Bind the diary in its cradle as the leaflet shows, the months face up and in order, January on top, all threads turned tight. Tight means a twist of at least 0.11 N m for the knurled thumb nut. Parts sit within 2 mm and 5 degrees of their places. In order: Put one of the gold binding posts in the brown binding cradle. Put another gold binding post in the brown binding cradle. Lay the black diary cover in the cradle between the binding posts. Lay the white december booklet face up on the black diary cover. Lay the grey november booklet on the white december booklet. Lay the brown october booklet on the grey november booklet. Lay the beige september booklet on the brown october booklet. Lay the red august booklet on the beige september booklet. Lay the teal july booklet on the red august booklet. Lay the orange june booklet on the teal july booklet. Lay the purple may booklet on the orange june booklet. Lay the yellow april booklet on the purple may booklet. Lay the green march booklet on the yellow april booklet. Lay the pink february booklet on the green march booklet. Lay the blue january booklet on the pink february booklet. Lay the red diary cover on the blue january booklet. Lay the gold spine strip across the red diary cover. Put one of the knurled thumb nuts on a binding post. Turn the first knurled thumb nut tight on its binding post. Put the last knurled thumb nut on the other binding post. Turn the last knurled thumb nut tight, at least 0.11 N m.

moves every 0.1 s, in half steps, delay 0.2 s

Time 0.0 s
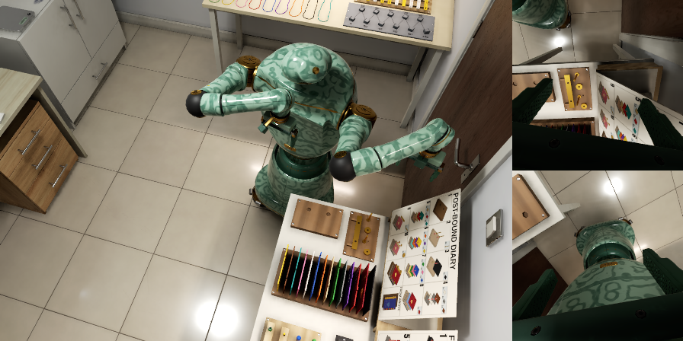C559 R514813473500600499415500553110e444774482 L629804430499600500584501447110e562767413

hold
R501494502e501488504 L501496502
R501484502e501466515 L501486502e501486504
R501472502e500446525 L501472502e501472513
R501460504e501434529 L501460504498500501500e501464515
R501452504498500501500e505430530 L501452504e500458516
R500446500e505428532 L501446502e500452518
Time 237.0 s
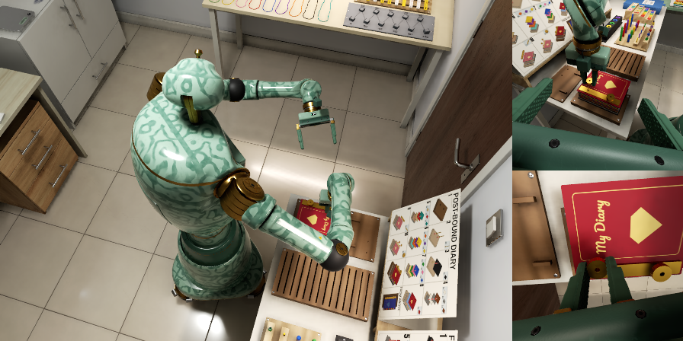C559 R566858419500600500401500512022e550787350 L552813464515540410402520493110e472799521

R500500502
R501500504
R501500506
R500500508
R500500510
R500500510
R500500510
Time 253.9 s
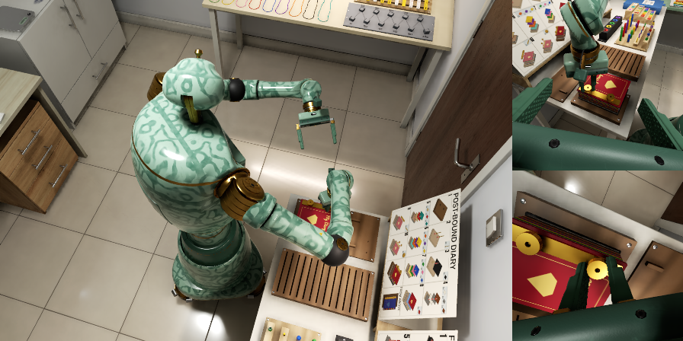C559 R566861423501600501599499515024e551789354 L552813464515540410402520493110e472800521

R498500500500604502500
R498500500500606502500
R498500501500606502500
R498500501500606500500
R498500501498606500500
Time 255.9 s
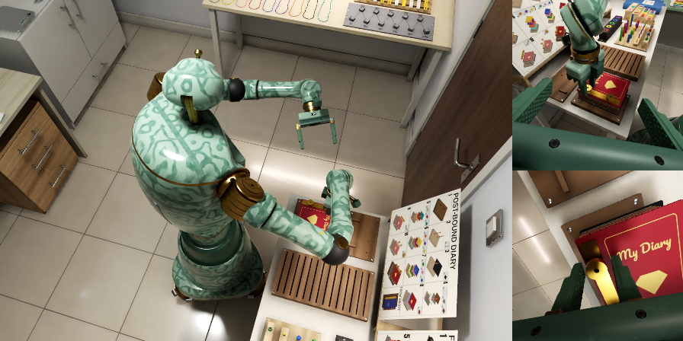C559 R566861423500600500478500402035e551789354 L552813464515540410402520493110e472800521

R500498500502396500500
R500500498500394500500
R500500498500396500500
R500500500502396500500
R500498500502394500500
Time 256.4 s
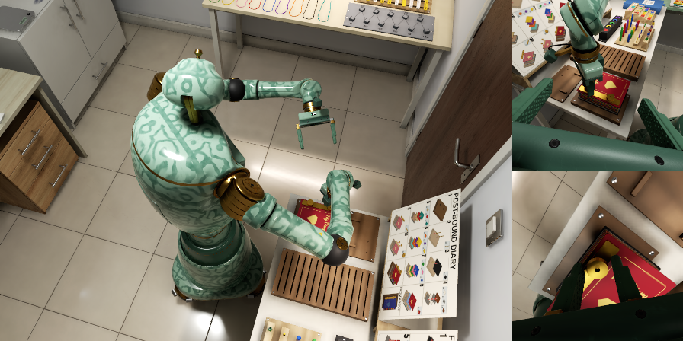C559 R566861423500600500563500422035e551789354 L552813464515540410402520493110e472800521

R500498500500394498500
R498500500500394498500
R498500500500394500500
R500500500500396500500
R500498500502394500500
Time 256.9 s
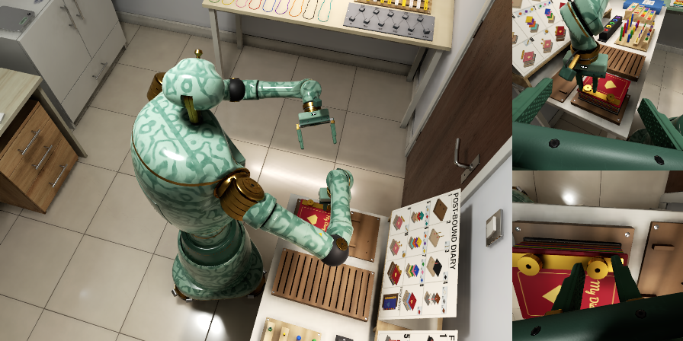C559 R566861423500600500598500520035e551790354 L551813464515540410402520493110e472800521

R500498500502394500500e502494500
R500500500500396500500
R500500500500396500500
R500498500502394500500
R500498500502394500500
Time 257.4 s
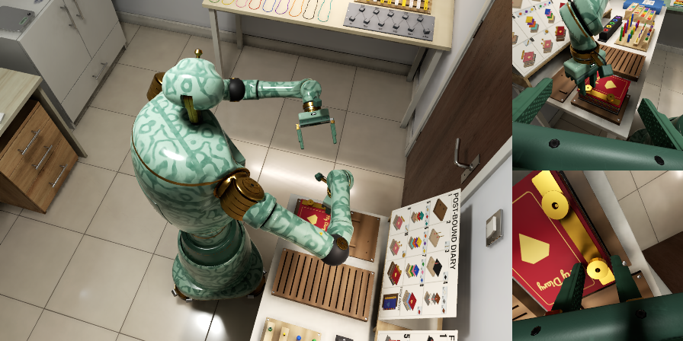C559 R566861423500600500546500589035e551789355 L552813464515540410402521493110e472799521

R498500500502394500500
R498500501502394500500
R500498502502394500500
R500498500500396500500
R498500500500394498500
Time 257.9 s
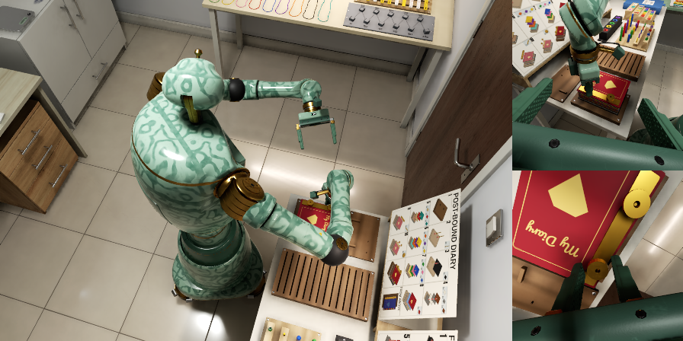C559 R566861424500600500450500587035e551790355 L551813464515540410402520493110e472799521

R498500500502394500500
R498498500502402500500
R500498500502440500500
R500500500500478500500
hold
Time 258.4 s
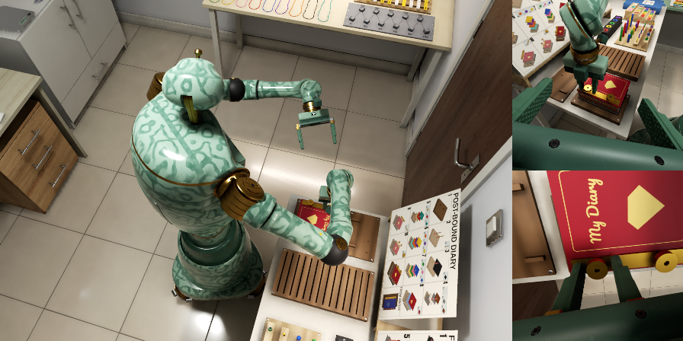C559 R566861424500600500400500502035e550790354 L552813464515540410402521493110e472799521

hold
R500498500500546500465
R500498500500590500500
R500500500498606500500
R498500500498606500500
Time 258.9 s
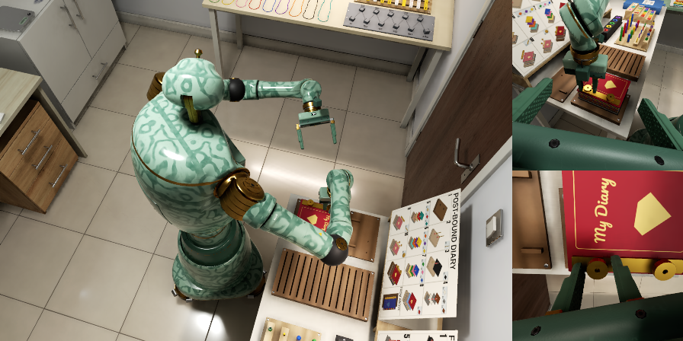C559 R566861424500600500402500520024e550790355 L551813464515540410402521493110e472799521

R499500498498606500500
R499500498500606500500
R499500498500604500500
R499500498498604500500
R499500498498606500500
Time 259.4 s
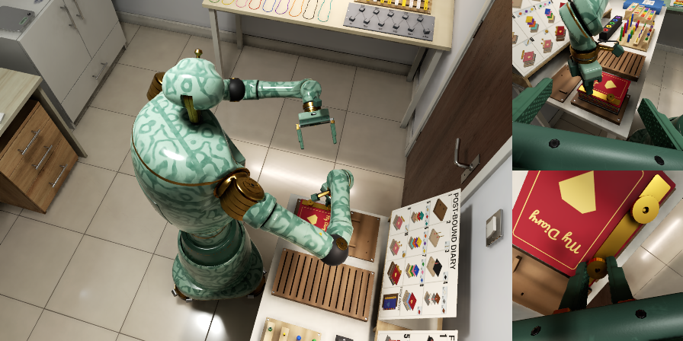C559 R566861424500600501455499589024e550790354 L552813464515540410402520493110e472799521

R499500498498606501500
R499500498498606501500
R499500498498606501500
R499500498498606500500
R499500498498606501500
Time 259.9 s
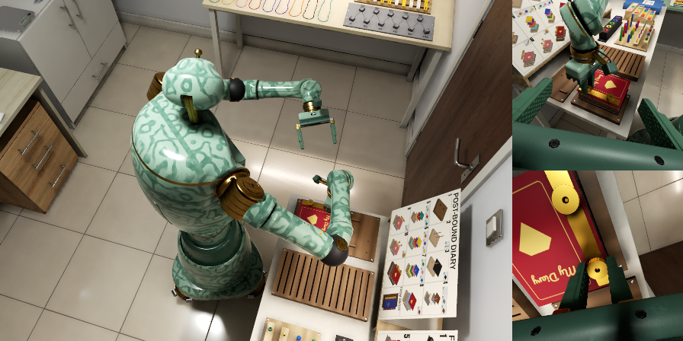C559 R566861423500600501550499587024e550790354 L552813464515540410402520493110e472799521

R499500498498606501500
R496500499498604501500
R496500499498604501500
R496500499498606501500
R496500499498606501500
